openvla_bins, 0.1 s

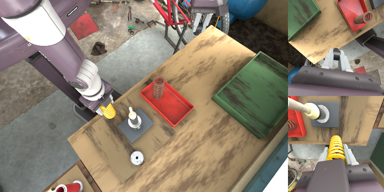R -147 36 596, 3 41 91, -58 75 -32, 47. L 196 -248 571, 3 41 91, -100 -5 5, 20. Base. Camera 721, -4 -41 -91

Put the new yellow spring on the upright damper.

129 121 110 128 128 128 101 128 128 128 128 128 128 1 128 128 128
